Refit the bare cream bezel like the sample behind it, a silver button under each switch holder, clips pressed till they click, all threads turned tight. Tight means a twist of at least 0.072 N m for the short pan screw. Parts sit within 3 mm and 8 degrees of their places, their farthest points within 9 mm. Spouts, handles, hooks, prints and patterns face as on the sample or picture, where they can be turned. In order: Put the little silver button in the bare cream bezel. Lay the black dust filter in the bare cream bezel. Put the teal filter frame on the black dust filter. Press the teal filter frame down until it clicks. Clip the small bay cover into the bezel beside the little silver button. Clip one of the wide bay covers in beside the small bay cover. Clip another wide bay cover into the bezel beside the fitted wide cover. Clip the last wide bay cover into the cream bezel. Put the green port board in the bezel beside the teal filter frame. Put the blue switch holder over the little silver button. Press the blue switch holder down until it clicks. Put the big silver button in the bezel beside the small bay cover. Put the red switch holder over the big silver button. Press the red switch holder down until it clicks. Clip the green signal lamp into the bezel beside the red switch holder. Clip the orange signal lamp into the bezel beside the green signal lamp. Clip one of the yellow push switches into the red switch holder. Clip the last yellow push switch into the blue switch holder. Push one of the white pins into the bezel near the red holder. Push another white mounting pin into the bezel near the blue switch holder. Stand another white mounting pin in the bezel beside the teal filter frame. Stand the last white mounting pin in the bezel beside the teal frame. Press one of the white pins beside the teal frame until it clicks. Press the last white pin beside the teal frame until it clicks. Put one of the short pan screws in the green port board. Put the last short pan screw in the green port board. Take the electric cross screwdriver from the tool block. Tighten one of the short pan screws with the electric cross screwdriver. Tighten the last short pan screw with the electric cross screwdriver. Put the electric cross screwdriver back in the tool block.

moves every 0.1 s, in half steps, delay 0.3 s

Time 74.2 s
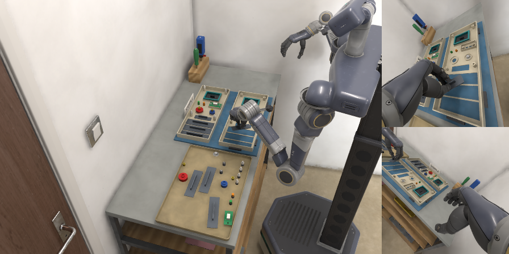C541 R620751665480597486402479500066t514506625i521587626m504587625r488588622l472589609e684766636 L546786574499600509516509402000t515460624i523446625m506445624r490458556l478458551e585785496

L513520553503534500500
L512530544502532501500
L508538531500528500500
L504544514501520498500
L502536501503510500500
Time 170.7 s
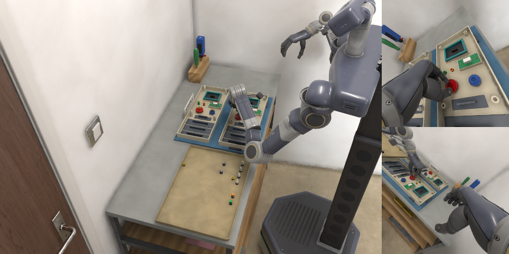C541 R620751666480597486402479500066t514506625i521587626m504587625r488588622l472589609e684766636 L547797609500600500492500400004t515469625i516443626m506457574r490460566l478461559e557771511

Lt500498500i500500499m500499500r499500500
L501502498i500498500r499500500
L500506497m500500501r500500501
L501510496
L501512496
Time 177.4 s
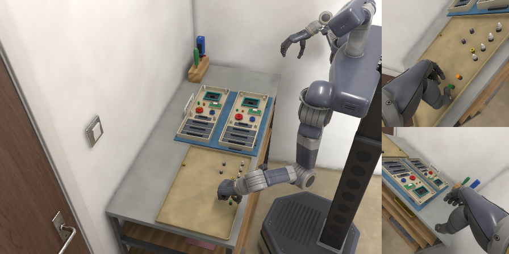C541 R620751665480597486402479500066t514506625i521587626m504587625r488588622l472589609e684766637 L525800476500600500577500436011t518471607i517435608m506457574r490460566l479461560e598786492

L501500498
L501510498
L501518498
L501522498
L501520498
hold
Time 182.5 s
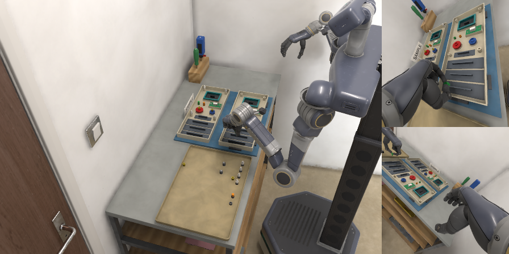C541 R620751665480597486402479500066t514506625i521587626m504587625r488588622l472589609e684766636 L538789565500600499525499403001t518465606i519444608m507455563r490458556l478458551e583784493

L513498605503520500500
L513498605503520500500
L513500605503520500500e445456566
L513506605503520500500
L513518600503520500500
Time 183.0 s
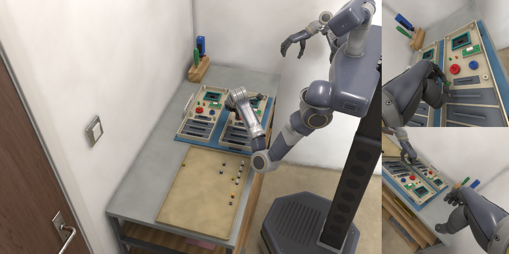C541 R620751666480597486402479500066t514506625i521587626m504587625r488588622l472589609e684766636 L543789595500600499505499400001t518465606i519444608m507455563r490458556l478458551e563776503

L510530590503520500500
L505542559503514503500i502507495r500499500
L501546527503508503500
L499530504
hold
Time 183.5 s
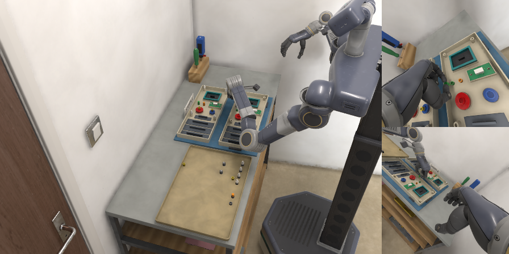C541 R620751666480597486402479500066t514506625i521587626m504587625r488588622l472589609e684766636 L547794622500600499486499401001t518465606i519444608m507455563r490458556l478458551e553765523

hold
hold
hold
hold
L500498497
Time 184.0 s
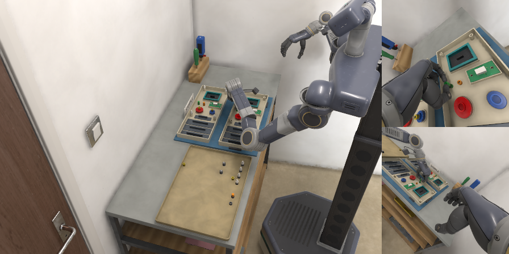C541 R620751665480597486402479500066t514506625i521587626m504587625r488588622l472589609e684766636 L547800624499600500484500401001t518465606i520445608m507455563r490457556l478458551e554765525

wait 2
L498502499502500504500
L496506499504500508500
L498506499502500507500
L500506497t502494498
L501508498
L500510497
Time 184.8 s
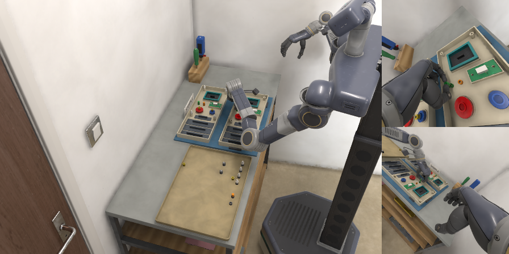C541 R620751666480597486402479500066t514506625i521587626m504587625r488588622l472589609e684766636 L546800624497600501484500401001t518465606i520445608m507455563r490457556l478458551e555766524

L500508497
L500508497
hold
hold
hold
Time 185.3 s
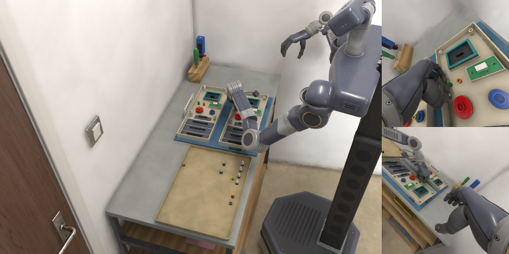C541 R620751666480597486402479500066t514506625i521587626m504587625r488588622l472589609e684766636 L545803624495600501484500401001t519466606i520445608m507455563r490457556l478458551e555767524

hold
Lt501491496i501510494m500501501l501501501
Lt502481489i503518487m500501502r500501501
Lt504472480i505525478
Lt504471479i505526476m500499500
Lt505470478r500499499
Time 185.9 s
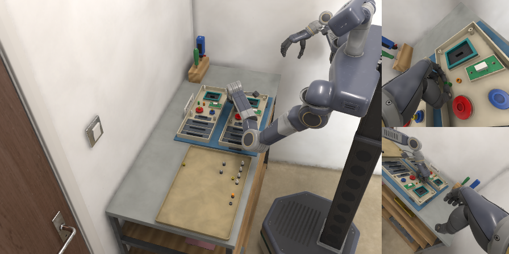C541 R620751666480597486402479500066t514506625i521587626m504587625r488588622l472589609e684766636 L546803624495600501484500401001t519466606i520445608m507455563r490457556l478458551e555767524

Li507527476m500500499l500499499
Lt504471478m500500499
hold
hold
L500506497
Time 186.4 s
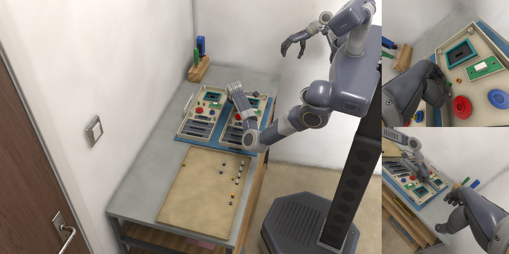C541 R620751665479597486402479500066t514506625i521587626m504587625r488588622l472589609e684766636 L546803624495600501484500401000t519464606i519444608m507455564r490457556l478459551e555767524

L501512496
L501516496
L500522494
L500526494
L500528494
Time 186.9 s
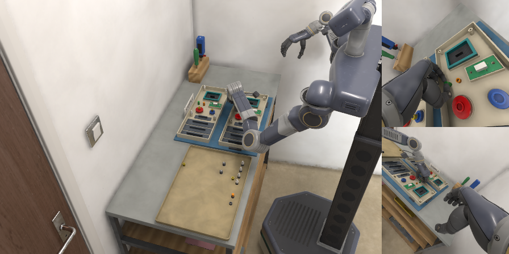C541 R620751665479597486402479500066t514506625i521587626m504587625r488588622l472589609e684766636 L546803624495600502484501401000t519464606i518444608m507455563r490457556l478458551e555767524

L500528494
hold
L501526496497500500500
hold
L501524496
L501512498
L502500501t502478486i505523485
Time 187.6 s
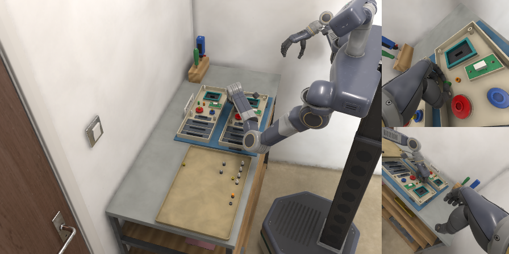C541 R620751665479597486402479500066t514506625i521587626m504587625r488588622l472589609e684766636 L545804624495600503484502401000t520463605i518442607m507455563r490457556l478458551e556768523

L502498501t501492496i502509496
Lt500501499i500499499
Lt500502499i500497499
Lt500503500i499496500
Li499497500
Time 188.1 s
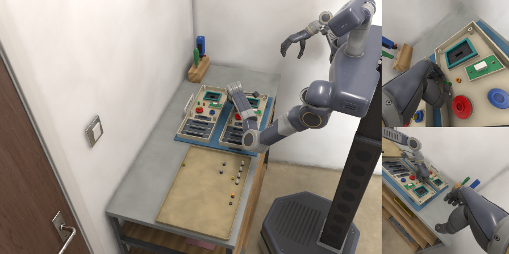C541 R620751666480597486402479500066t514506625i521587626m504587625r488588622l472589609e684766636 L545804624495600501484500401000t520464606i519444608m507455563r490457556l478458551e556767524

Lt500501500
hold
Lt499501499
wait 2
Lt500499500i500499500m500501502r500501502l500501501
Lt499500501m500501506r500503503l500502504
L500494497t499503501i500496500r500502506l501503504
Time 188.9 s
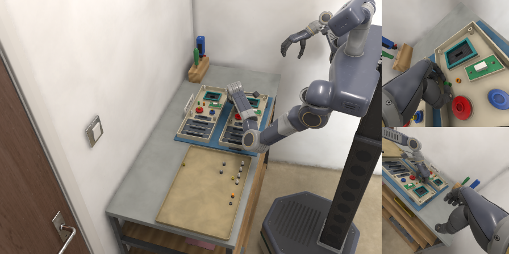C541 R620751666480597486402479500066t514506625i521587626m504587625r488588622l472589609e684766636 L546804624495600501484500401006t519468605i518439607m507455563r490457556l478458551e556767524

L500474497500498500500t499503501m500500506r500501505l501501505
L499452492500496500500m500500505r500501504e483486499
L497440463500490500500t499501501m500501505r500501503l500500503
L493442431500484500500r500500502
L489460407501482498500r500500502l500500502
L488478393500482497500
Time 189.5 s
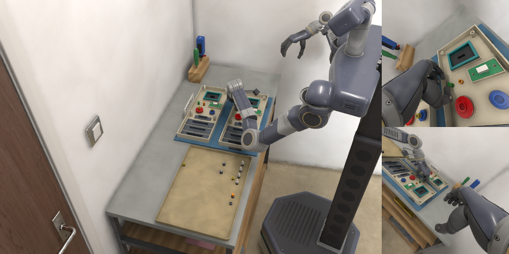C541 R620751666480597486402479500066t514506625i521587626m504587625r488588622l472589609e684766636 L545799624495600501485500401010t518471606i518435607m507456571r490460563l479460557e554766524

L488492387498482499500r500500501l500500501
L486498389498482499500
L486500389498482499500
L488502387498482499500
L488502387497482497500e570528454
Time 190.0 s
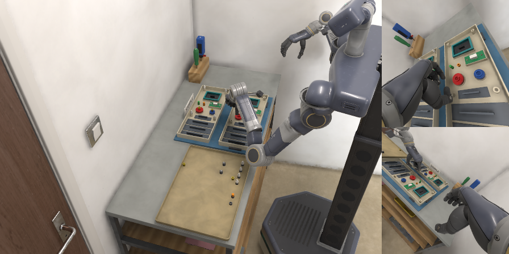C541 R620751665479597486402479500066t514506625i521587626m504587625r488588622l472589609e684766636 L542789600496600501501501400010t517471607i518435607m507457574r490460566l478460559e560774507

L488500387497482497500e572524467
L486500389498482499500e578522482
L486502389498482499500e578520495
L489502389498482499500e570514504
L488502387498482499500
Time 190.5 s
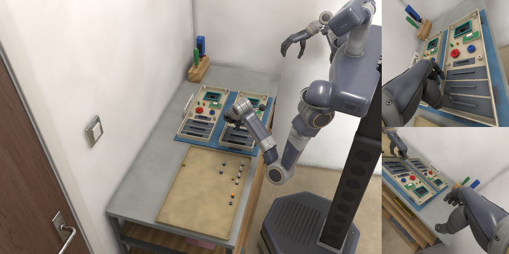C541 R620751665480597486402479500066t514506625i521587626m504587625r488588622l472589609e684766636 L539789570497600500519501402010t517471607i518435607m507457574r490460566l478461559e579783494

L488502387498482499500
L486502389498482499500
L486500389500482497500
L488500387500482497500
L488502387498482499500
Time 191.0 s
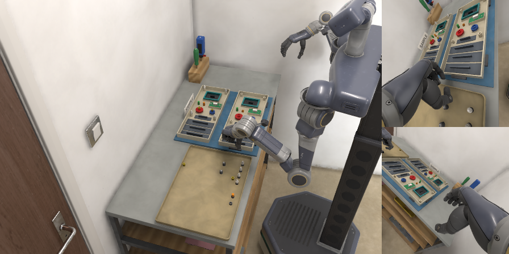C541 R620751665479597486402479500066t514506625i521587626m504587625r488588622l472589609e684766636 L535789541497600500536501407010t517471607i518435607m507457574r490460566l478461559e598786496

L486502389498480499500
L488504390498480499500
L488510390500482500500
L488522396501482498500
L489534407500484497500
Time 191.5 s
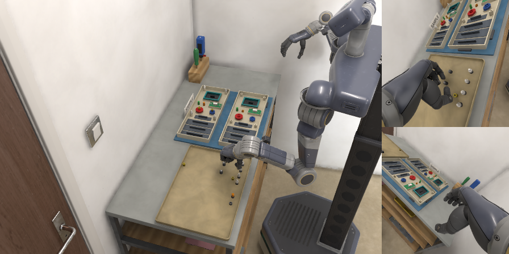C541 R620751665480597486402479500066t514506625i521587626m504587625r488588622l472589609e684766636 L531789511499600500552501414010t517471607i518435607m507457574r490460566l478461559e599787496

L493546437498488499500
L497546466499492502500
L500530487
hold
L501500498
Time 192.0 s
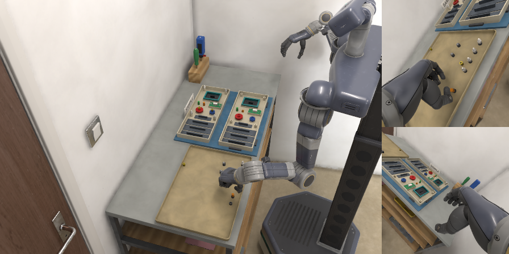C541 R620751665480597486402479500066t514506625i521587626m504587625r488588622l472589609e684766636 L528797486500600501564500423010t517471607i518435607m507457574r490460566l478461559e598786493

hold
L501502498
L500510497
L500518497
L501522498
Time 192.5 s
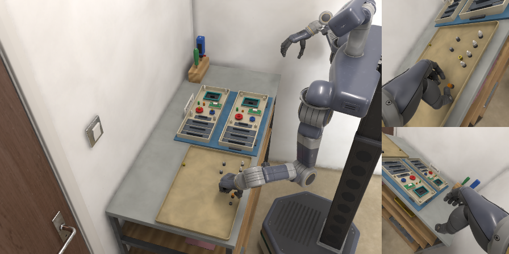C541 R620751665480597486402479500066t514506625i521587626m504587625r488588622l472589609e684766636 L528801485499600500565500424010t517471607i518435607m507457574r490460566l478461559e599786495

L501520498
hold
L501502498
hold
Lt500495500i500504501
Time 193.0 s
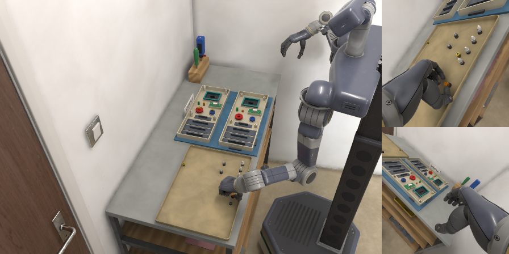C541 R620751665480597486402479500066t514506625i521587626m504587625r488588622l472589609e684766636 L527805485500600500565500424010t517471607i518435607m507457574r490460566l478461559e600787497

hold
Li500505500
Lt500498500i500505500
Li500505500
Lt500498500i500505500
Lt500500499i500501500
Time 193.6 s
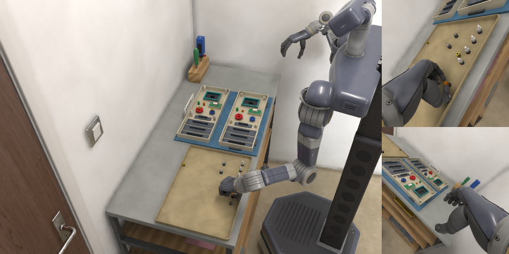C541 R620751665480597486402479500066t514506625i521587626m504587625r488588622l472589609e684766636 L527805485500600500565500424003t517467607i518439608m507457574r490460566l478461559e600787497

Lt501499498i501502498m500500499
Lt501496497i501505497m500500497r500500498l501500498
Lt501494497i501506496r500500497
Lm500500497l501500497
Lt500493497i501506497m500500497r500500497
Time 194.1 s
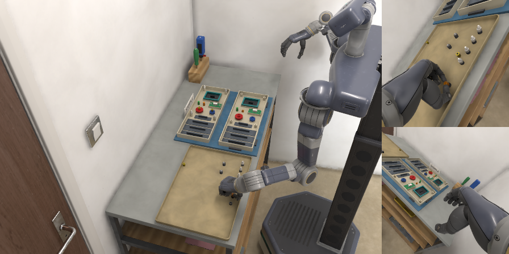C541 R620751665480597486402479500066t514506625i521587626m504587625r488588622l472589609e684766636 L527805485500600500565500424001t518466606i519443608m507457574r490460566l478461559e600787497

Lm500500497r500500497l500500498
Lm500500497r500500497l500500498
Lm500500497r500500497l500500498
hold
Li501507497m500500497r500499498l500499498
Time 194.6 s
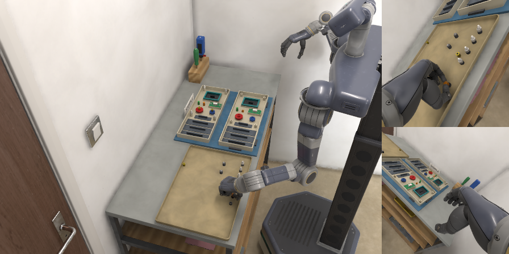C541 R620751665480597486402479500066t514506625i521587626m504587625r488588622l472589609e684766636 L527805485500600500565500424000t517465606i519444607m507457569r491460561l479460555e600787497

L501500498
hold
Lt501494497m500499498r499499498l500499498
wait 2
L501480498m500499500r500498499
L503458503
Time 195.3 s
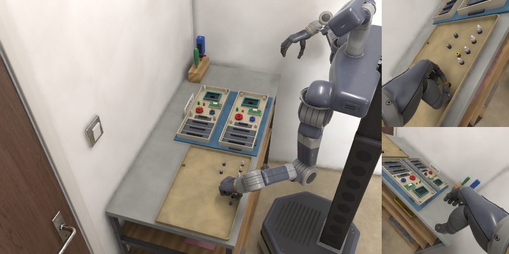C541 R620751665480597486402479500066t514506625i521587626m504587625r488588622l472589609e684766636 L527805485500600500565500424000t517465606i519444608m507456563r490459557l478459552e600787497

L505438522500504500500e489496473
L510430547501508498500
L516444574501510498500
L519466595500512500500
L522482605500512500500
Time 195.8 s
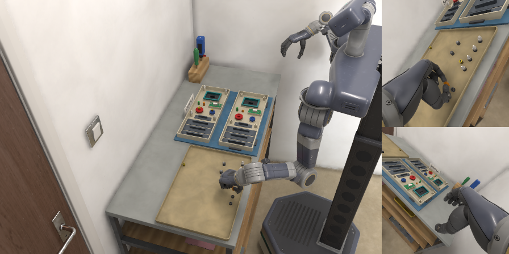C541 R620751665480597486402479500066t514506625i521587626m504587625r488588622l472589609e684766636 L528795488499600500564500423001t517465606i519444608m507455563r490457556l478459551e599786494

L520492606500512500500
L520498606500512500500
L520500606503510500500
L522500607503510500500
L520500606502512501500
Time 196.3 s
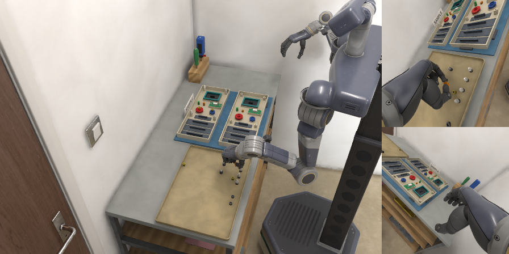C541 R620751666480597486402479500066t514506625i521587626m504587625r488588622l472589609e684766636 L533789515500600499555499416001t517465606i519444608m507455563r490457556l478459551e601787497

L520500606500512500500
L520500606500512500500
L520500606502512501500
L519498605502510501500e434494476
L519498605503510500500e416488479
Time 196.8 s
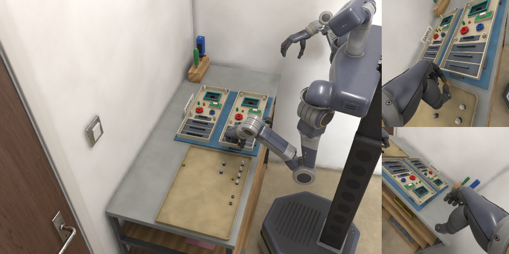C541 R620751666480597486402479500066t514506625i521587626m504587625r488588622l472589609e684766636 L539789545500600499546499411001t517465606i519444608m507455563r490457556l478459551e602787499

L519500605503512500500
L519500608503512500500
L519498608502510501500
L519498608502510501500
L517498606503512500500
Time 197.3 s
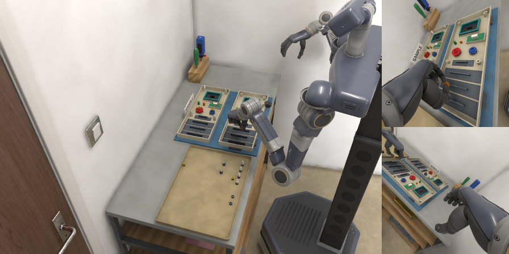C541 R620751665480597486402479500066t514506625i521587626m504587625r488588622l472589609e684766636 L545789574500600499536499407001t517465606i519444608m507455563r490457556l478459551e583784494

L517500606503512500500
L519506605503510500500
L517518601503510500500
L515532591503510500500
L508542559502508501500e492484535
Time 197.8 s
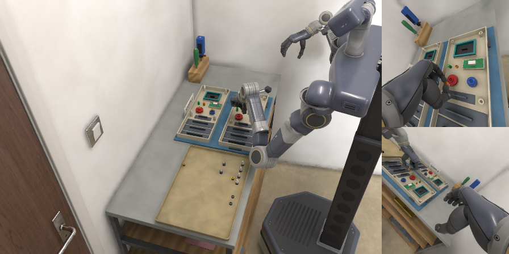C541 R620751666480597486402479500066t514506625i521587626m504587625r488588622l472589609e684766636 L550789604500600499525500403001t517465606i519444608m507455563r490457556l478459551e562775508

L502546525
L498530506
L497510497501500498500
hold
hold
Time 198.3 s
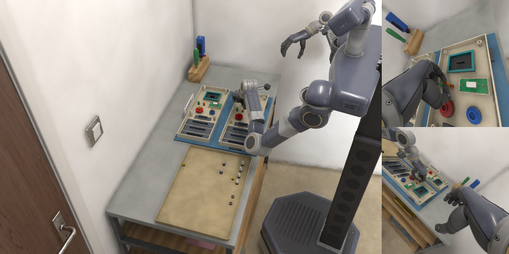C541 R620751666480597486402479500066t514506625i521587626m504587625r488588622l472589609e684766636 L554799621500600499519499402001t517465606i519444608m507455563r490457556l478459551e558770521

hold
hold
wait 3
L500502497507500498500
L500508494512500495500
L500508494510500495500
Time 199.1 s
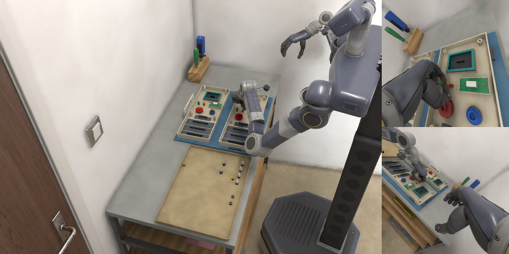C541 R620751666480597486402479500066t514506625i521587626m504587625r488588622l472589609e684766636 L553799621500600500519500402001t517465606i519444608m507455563r490457556l478459551e558770521

L500506497
L501508498
L501510498
L501510498
L501508496
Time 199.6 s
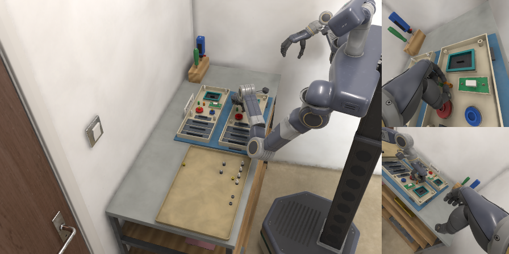C541 R620751665480597486402479500066t514506625i521587626m504587625r488588622l472589609e684766636 L553801621503600506519505402001t517465606i519444608m507455563r490457556l478459551e560773518

L501504496t502494498
hold
hold
Lt502487493i503513491m500500501r500500501l500500501
Lt503477485i505521483m500501502r500500502
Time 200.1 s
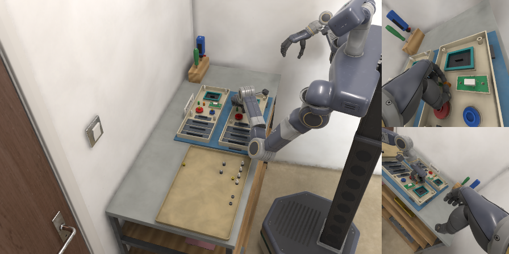C541 R620751666480597486402479500066t514506625i521587626m504587625r488588622l472589609e684766636 L553803621503600506519505402001t518465606i519444608m507455563r490457556l478459551e561773517

Lt504472479i507526477m500500501r500500501
hold
Lt504471479i507527477m500499499r500500499l500500499
hold
Li507527476m500500499
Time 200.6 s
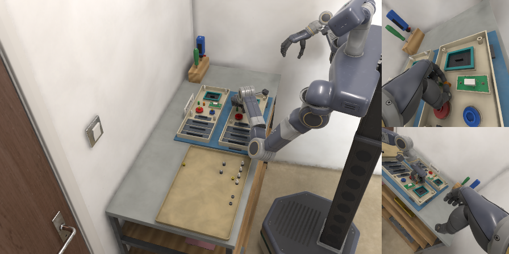C541 R620751666480597486402479500066t514506625i521587626m504587625r488588622l472589609e684766636 L553804621503600506519505402000t518465606i519444608m507456564r490457557l478459552e561773517

hold
hold
L501506498
L503512497
L501516496
L501520496
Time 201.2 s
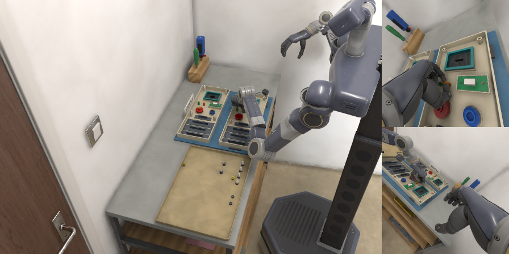C541 R620751666480597486402479500066t514506625i521587626m504587625r488588622l472589609e684766636 L553803621503600506519505402000t519464606i518443608m507455563r490457556l478459551e561773517

L501524496
L502526494
L504526495
L503526497
Li507529478
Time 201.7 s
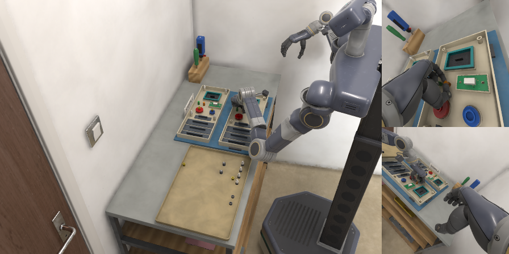C541 R620751665479597486402479500066t514506625i521587626m504587625r488588622l472589609e684766636 L553804621503600507519506402000t519463605i518442607m507455563r490457556l478459551e562774517

hold
L503522497
L501512498
L502500501t502479486i505523485
L502498501t501492496i502509496
Lt500501499i500499499
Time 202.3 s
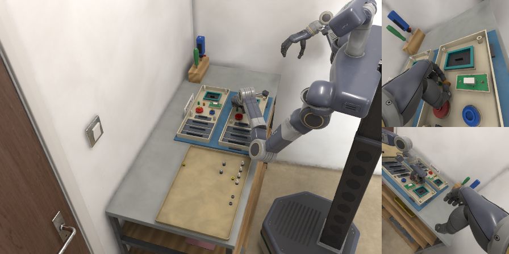C541 R620751665479597486402479500066t514506625i521587626m504587625r488588622l472589609e684766636 L553804621503600507519506402000t519463605i518442607m507455563r490457556l478459551e562774516

Lt500502499i500497499
Lt500503501i499496500
Lt500502500
hold
Lt500500499
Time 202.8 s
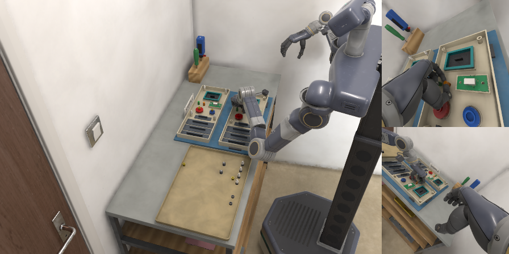C541 R620751666480597486402479500066t514506625i521587626m504587625r488588622l472589609e684766636 L553804621503600506519505402003t519466605i519441607m507455563r490457556l478459551e561774517

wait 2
L500474497500502500500t500504500i500496500m500501504r500502502l500501501
L499450492t499504501i499496500m500502507r500501504l501502505
L494438466500504500500i499496500m500502507l500501504
L487442434500508500500m499500506r500501506l501501503
L482458409499508502500m499499504r500501505l500500502e501510443
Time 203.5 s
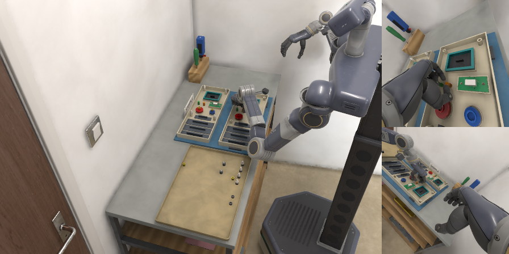C541 R620751666480597486402479500066t514506625i521587626m504587625r488588622l472589609e684766636 L553800621503600506518505402008t519469605i518437607m507456565r490459557l478459552e561773518

L480476397499508502500t500501500m500499503r500501505
L479490391497510500500m500500502r500500502l500500502
L481498390497510500500r500500501
L479500391497510500500l501500502
L479500391497510500500
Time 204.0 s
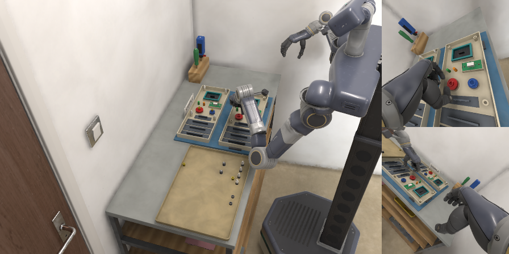C541 R620751665479597486402479500066t514506625i521587626m504587625r488588622l472589609e684766636 L549789601502600505512505401011t518471606i517434607m506456573r490460565l478460556e561775507

L481500390497510500500
L481500390497510500500l500500501e545512462
L479500391497510500500
L479502391497510500500
L478502390497510500500
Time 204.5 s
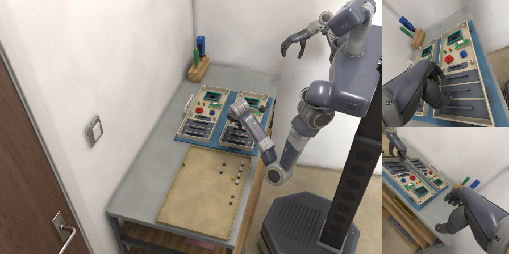C541 R620751666479597486402479500066t514506625i521587626m504587625r488588622l472589609e684766636 L543789572502600504503504400012t518472606i517434607m506457574r490460566l479461559e575781493

L478500390497510500500
L481500390497510500500
L481502390497508500500e507494470
L478506390499508502500e503486450
L478512393499510502500e503478432
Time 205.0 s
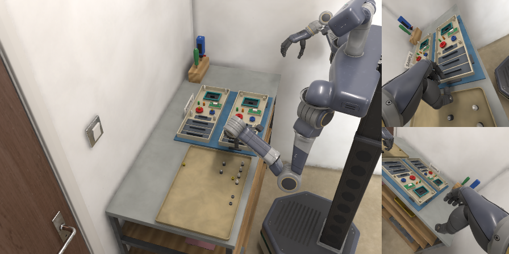C541 R620751665480597486402479500066t514506625i521587626m504587625r488588622l472589609e684766636 L537789543501600502494502400012t518472606i517434607m506457574r490460566l479461559e584783486

L480528399497510500500e510476432
L484544411497508500500e517484455
L491552440499506502500
L496550471500504500500
L499530492
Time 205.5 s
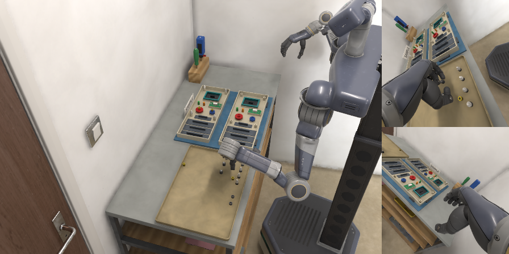C541 R620751665480597486402479500066t514506625i521587626m504587625r488588622l472589609e684766636 L531794515500600500486500401012t518472606i517434607m506457574r490460566l479461559e587779473

hold
hold
hold
hold
hold
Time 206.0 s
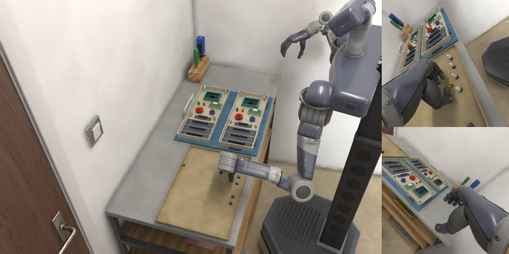C541 R620751665480597486402479500066t514506625i521587626m504587625r488588622l472589609e684766636 L530802509500600500484500401012t518472606i517434607m506457574r490460566l479461559e590779472

hold
hold
L504510498
L504522498
L504524498
L503520497
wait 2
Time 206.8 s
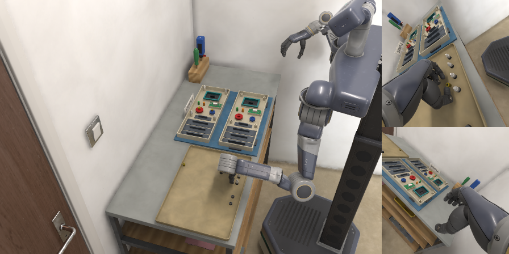C541 R620751665480597486402479500066t514506625i521587626m504587625r488588622l472589609e684766636 L530805509500600500484500401012t518472606i517434607m506457574r490460566l479461559e592780473

L501500498
Lt500495500i501505500
hold
Li501505500
Li500505500
Lt500499500i500505500
